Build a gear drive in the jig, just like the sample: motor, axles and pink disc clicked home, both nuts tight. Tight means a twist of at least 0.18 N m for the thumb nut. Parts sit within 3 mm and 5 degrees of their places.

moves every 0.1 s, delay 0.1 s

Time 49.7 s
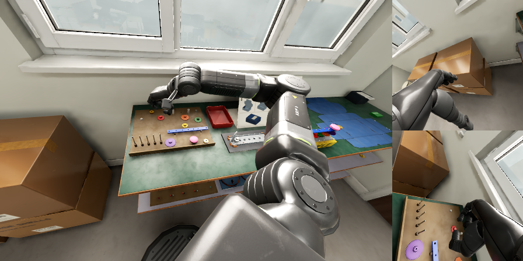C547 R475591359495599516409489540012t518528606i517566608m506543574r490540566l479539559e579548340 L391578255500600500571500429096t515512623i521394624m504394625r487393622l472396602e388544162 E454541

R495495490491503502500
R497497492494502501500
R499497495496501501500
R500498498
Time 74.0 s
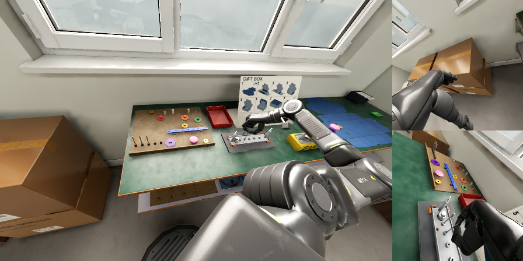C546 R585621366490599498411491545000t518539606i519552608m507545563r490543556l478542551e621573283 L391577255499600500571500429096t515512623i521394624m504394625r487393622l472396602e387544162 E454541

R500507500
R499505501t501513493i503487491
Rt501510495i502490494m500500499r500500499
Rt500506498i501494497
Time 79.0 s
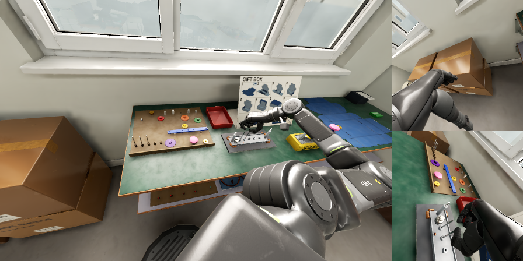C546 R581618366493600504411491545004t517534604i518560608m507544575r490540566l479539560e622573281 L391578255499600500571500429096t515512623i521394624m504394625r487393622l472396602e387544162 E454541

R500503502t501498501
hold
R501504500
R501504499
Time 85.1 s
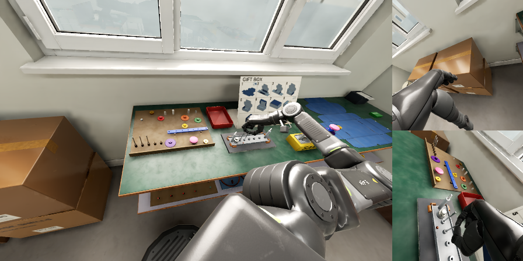C546 R585623367492600503411492546000t517537606i519551608m507545563r490542556l478542551e621574282 L391578255500600500571500429096t515512623i521394624m504394625r487393622l472396602e387544162 E454541

hold
hold
R499499500
hold
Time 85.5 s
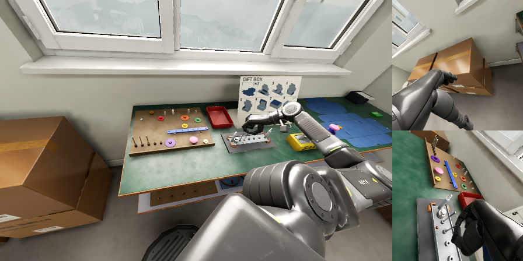C546 R585623367492600503411492546000t517537606i519550608m507545563r490542556l478542551e621574281 L391578255499600500571500429096t515512623i521394624m504394625r487393622l472396602e387544162 E454541

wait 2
Rt501509495i502491494r500501500
Rt500502499i500498499r500501500
Rt500499500i500501500r500499500
Rt500498500i500502500r500499500
Rt500497500i500502500
Rt500497500i499502500
Rt500494501i499508500m500499503r500499502l500499502
Rt500497500i499508500m500499506r500499504l501498503
Rt501500500l501498505
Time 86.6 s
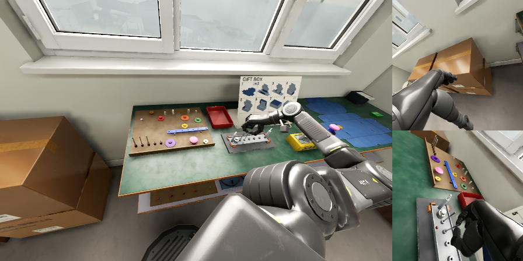C546 R585623367492600503411492546002t517533606i519555608m507545563r490541557l478542551e621574281 L391578255499600500571500429096t515512623i521394624m504394625r487393622l472396602e387544162 E454541

Rt500502500m499500506r500500506l500499504
R499495499t500502500m499500506r500500505
R500485499r500500504l500500502
R494476498
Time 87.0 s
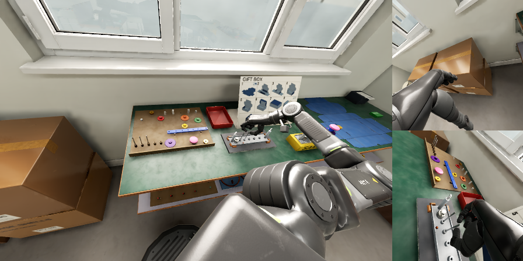C546 R585623367492600503411492546005t518533606i518561608m506544570r490540562l478540556e621574281 L391578255499600500571500429096t515512623i521394624m504394625r487393622l472396602e387544162 E454541

R479471497m500500502r500500502l501500502
R463474495m500500501
R452485494
R446495494l500500501e500495510
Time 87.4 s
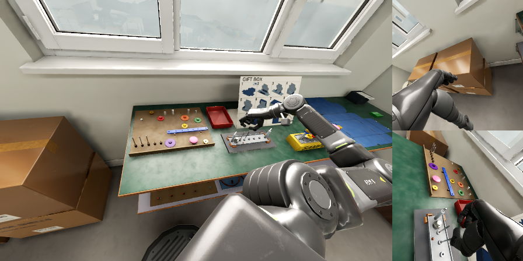C546 R577612366492600504411492546004t517533606i518561608m506543574r490540566l479539559e622570282 L391578255499600500571500429096t515512623i521394624m504394625r487393622l472396602e387544162 E454541

R444500493500500500500e498497515
R444501493e497495519
R445501493e495492524
R445501493e493490528
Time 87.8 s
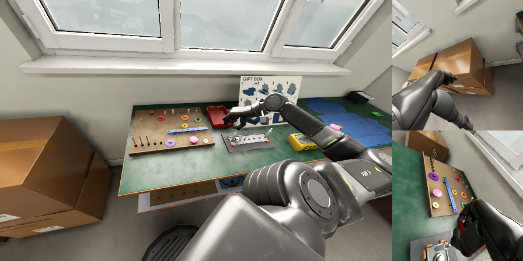C546 R558611363493600503411492546004t518533606i518561608m506543574r490540566l478539559e621567287 L391578255499600500571500429096t515512623i521394624m504394625r487393622l472396602e387544162 E454541

R445501493e491490532
R444501493e487489536
R445501493e483488539
R444502492e478487543
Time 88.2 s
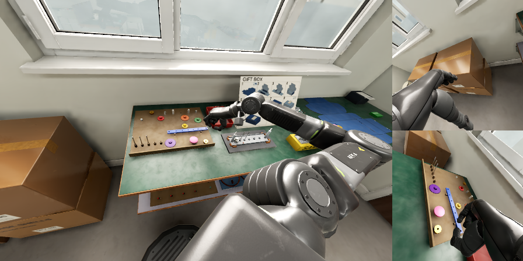C546 R534612361493600503411492546004t517533606i518561608m506543574r490540566l478539559e617563301 L391578255499600500571500429096t515512623i521394624m504394625r487393622l472396602e387544162 E454541

R445501493e473487542
R445501493501500500500
R445501493
R446501493
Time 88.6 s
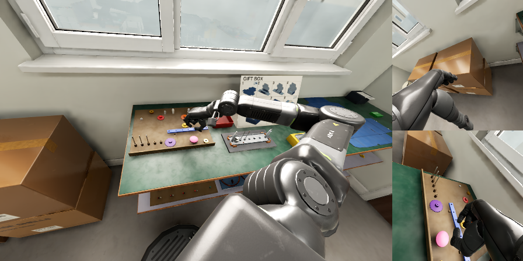C547 R511612358493600503411492546004t517533606i518561608m506543574r490540566l478539559e606556319 L391577255499600500571500429096t515512623i521394624m504394625r487393622l472396602e388544162 E454541

R445501493e452483541
R444501492e447481537
R445500493
R447503493
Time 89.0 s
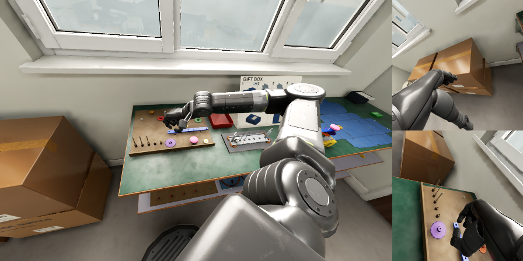C546 R485614355493600504411492545004t517533606i518561608m506543574r490540566l478539559e586550337 L391578255499600500571500429096t515512623i521394624m504394625r487393622l472396602e388544162 E454541

R448504493
R456506494
R468510495
R481511496
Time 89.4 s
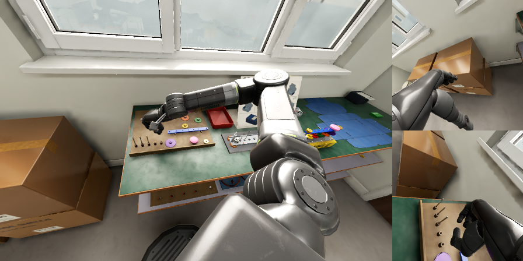C546 R463617352493600504411492545004t517533606i518561608m506543574r490540566l478539559e564548346 L391578255500600500571500429096t515512623i521394624m504394625r487393622l472396602e388544162 E454541

R492506498
hold
R501499500
hold
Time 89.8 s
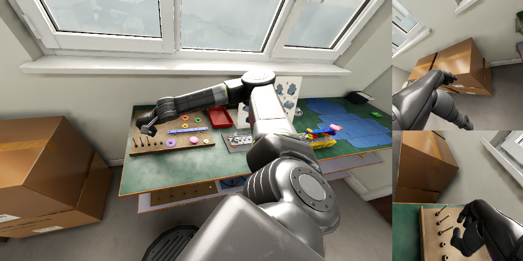C546 R458620351493600504411492545004t517533606i518561608m506543574r490540566l478539559e558549347 L391578255500600500571500429096t515512623i521394624m504394625r487393622l472396602e388544162 E454541

hold
hold
R502499500
hold
hold
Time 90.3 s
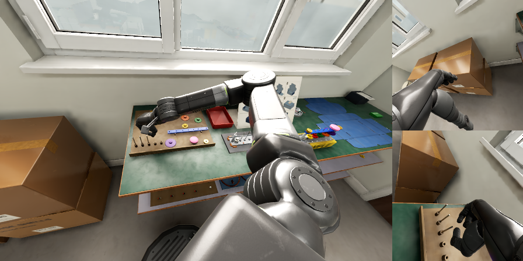C546 R458620352493600504411492546004t517533606i518561608m506543574r490540566l478539559e558549347 L391578255500600500571500429096t515512623i521394624m504394625r487393622l472396602e388544162 E454541

hold
R500504496
R499510494
R500512495500499501500
R500510498
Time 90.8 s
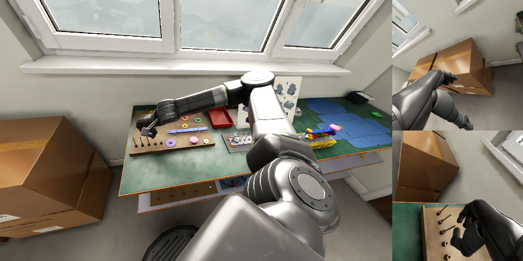C546 R458622350493600504411492546004t517533606i518561608m506543574r490540566l478539559e558550347 L391578255500600500571500429096t515512623i521394624m504394625r487393622l472396602e388544162 E454541

R501506499
R501501499500500500500
hold
hold
R500499500t500502500i500497500
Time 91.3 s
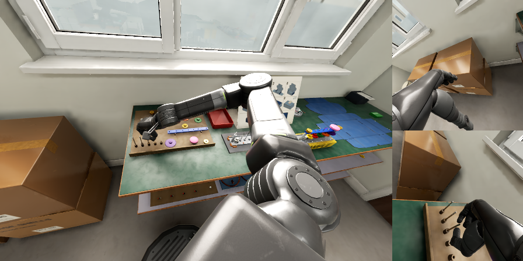C546 R458625350492600504411491545004t517533606i518561608m506543574r490540566l478539559e558552347 L391578255500600500571500429096t515512623i521394624m504394625r487393622l472396602e388544162 E454541

Rt500504500i501495500
Rt500504500i501494500
Ri501494499
R501499499i500494499
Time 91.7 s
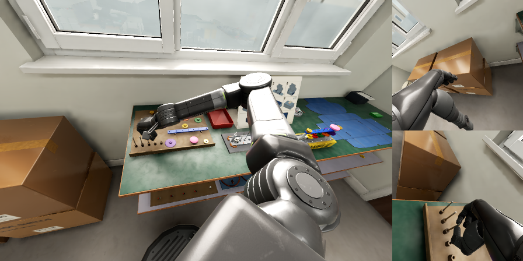C546 R458625350492600504411491545000t518536606i519557608m506543574r490540566l478539559e557552347 L391578255500600500571500429096t515512623i521394624m504394625r487393622l472396602e388544162 E454541

Rt500501500
Rt500499499i500498499
Rt501504497i501496497m500500498r500500498l501500498
Rt501508494i502492494m500500497r500500497
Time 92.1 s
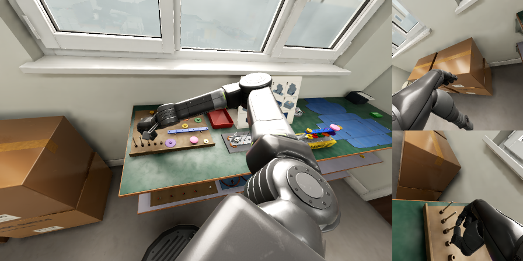C546 R458625350492600504411491545000t517537606i519553608m506543574r490540566l478539559e558552347 L391578255500600500571500429096t515512623i521394624m504394625r487393622l472396602e388544162 E454541

Rt501510494i502491494m500500497l501500497
Rt501510495i501490495m500500497r500500497
Ri501490495m500500497r500500497l500500498
Rt501511495m500500497r500500497l500500498
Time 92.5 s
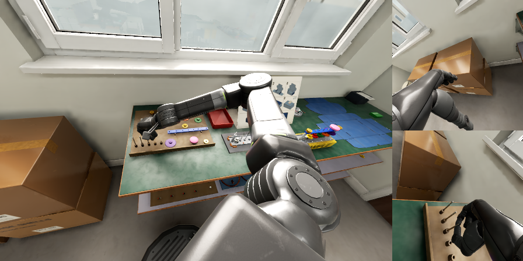C546 R458625350492600504411491545000t518538605i520552607m506543570r490540563l479540556e558552347 L391578255500600500571500429096t515512623i521394624m504394625r487393622l472396602e388544162 E454541

Rt502510495i501491495m500500497r500500497l500500498
Rt502507497i501494497m500500497r500500497l500501498
Rt501505498i501496498
Rt500502499i501498499m500500501r500500501l500500501
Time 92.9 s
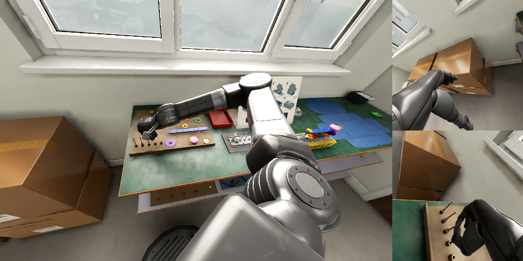C546 R458625350492600504411491545000t518538606i520551608m506543566r490540559l479540554e558552347 L391578255500600500571500429096t515512623i521394624m504394625r487393622l472396602e388544162 E454541

Rt499500500i499500500m500500502
Rt499499500i499501500
Rt500498500i500502500
Rt500497500i500503500
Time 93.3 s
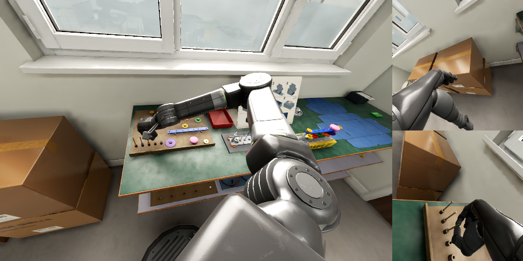C546 R458625350492600504411491545000t517537606i519553608m506543568r490540561l478540555e558552347 L391578255500600500571500429096t515512623i521394624m504394625r487393622l472396602e388544162 E454541

Rt500494501i499507499m500500501r500500501l500500501
Ri499507500m500500504r500500502l501499502
Rt500499500i499505500m500500502r500501503l501499503
Rm500500502r500501503
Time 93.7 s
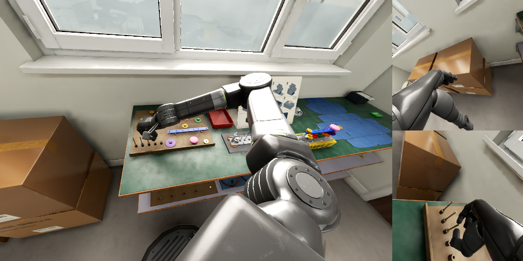C546 R458625350492600504411491545006t517531607i518560608m506543570r490540562l479539556e558552347 L391578255500600500571500429096t515512623i521394624m504394625r487393622l472396602e388544162 E454541

Rm500500502r500500502l500500502
Rr500500502
Rm500500502l500500501
Rm500500502l500500501
hold
Rt500503500i500497500
Rt501505500i501495500
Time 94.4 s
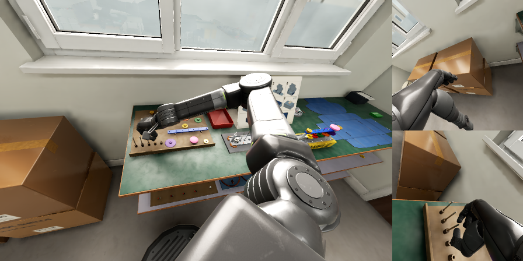C546 R458625350492600504411491545004t517533606i518561608m506543574r490541566l479539559e558552347 L391578255500600500571500429096t515512623i521394624m504394625r487393622l472396602e388544162 E454541

Ri501495500
Ri500495500
Rt500501500i500495500
Rt500501500i501495500
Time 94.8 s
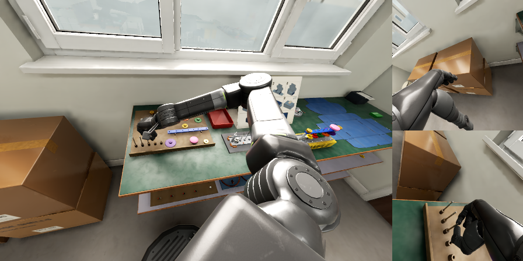C546 R458625350492600504411491545000t518538606i519555608m506543574r490541566l479539559e558552347 L391578255500600500571500429096t515512623i521394624m504394625r487393622l472396602e388544162 E454541

Rt500502500
Rt500504500i500499499
Rt500503498i500496497l500500499
Rt501506496i501493495m500500497r500500497l501500497
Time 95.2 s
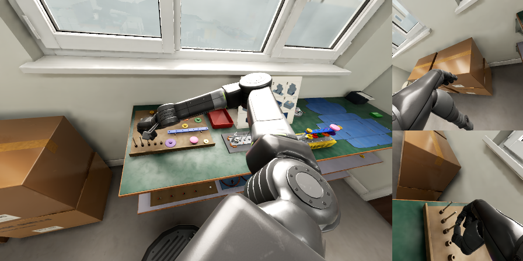C546 R458625350492600504411491545000t518539607i519552609m506543574r490541566l479539559e558552347 L391578255500600500571500429096t515512623i521394624m504394625r487393622l472396602e388544162 E454541

hold
Rt501507496i502493496m500500497
Rm500500497r500500497l501501497
Rm500500497
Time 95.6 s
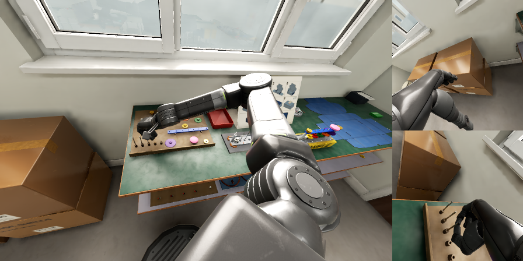C546 R458625350492600504411491545000t518539607i520552608m506543571r491540563l479539557e558552347 L391578255500600500571500429096t515512623i521394624m504394625r487393622l472396602e388544162 E454541

Rt501509495i498490494m500500497r499500497
Ri497490493m500500498l500500498
Rt501504498i498495497m500500499r500500499l500500499
Rt501500500i504500500m500500502r501500501l500500501
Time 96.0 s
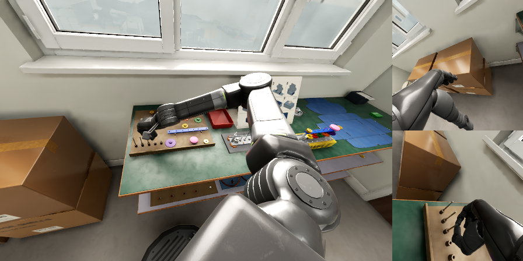C546 R458625350492600504411492545000t517539607i520551608m506543567r490540560l479540554e558552347 L391578255500600500571500429096t515512623i521394624m504394625r487393622l472396602e388544162 E454541

Rt501498500i505502501
Rt500497500i503502500
Rt500497500i502503500
Rt500495500i501507500m500500501r499500501l500500501
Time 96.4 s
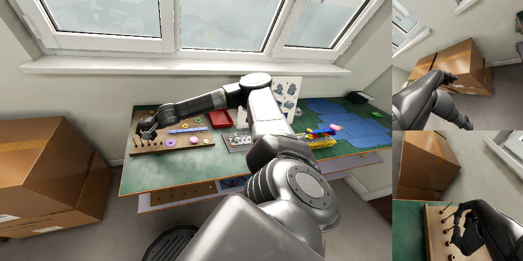C546 R458625350492600504411491545000t518536607i524554609m506543569r491540561l479540555e558552347 L391578255500600500571500429096t515512623i521394624m504394625r487393622l472396602e388544162 E454541

Ri498507500m500500503r499500502l500499502
Rt500498500i495505499m500500504r499500503l500499504
Ri495502499r500500503
hold
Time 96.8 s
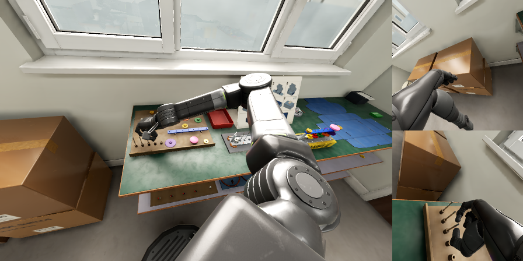C546 R458625350492600504411491545005t518533607i522561608m506543573r490540563l479539558e558552347 L391578255500600500571500429096t515512623i521394624m504394625r487393622l472396602e388544162 E454541

Ri498500500m500500501r500500502l500500501
Ri498500500
hold
hold
